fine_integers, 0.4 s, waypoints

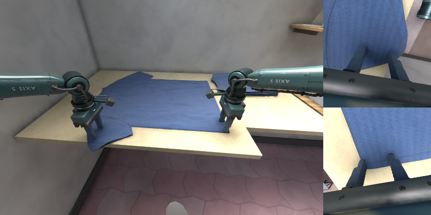R 543 -219 800, -1 -1 -100, 100 1 -1, 47. L 450 298 805, 0 -1 -100, -100 -1 0, 47. Base. Head 5 37. Camera 116 8 1189, 80 7 -60, 9 -100 0
54310,-21891,79956,-22079,-22339,123,4654,44989,29792,80503,22271,-22099,89,4702,0,0,0,926,6396

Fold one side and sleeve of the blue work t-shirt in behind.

54316,-21882,79318,-22125,-22381,219,4354,44993,29790,79837,22272,-22095,80,4703,-4,4,0,926,6396
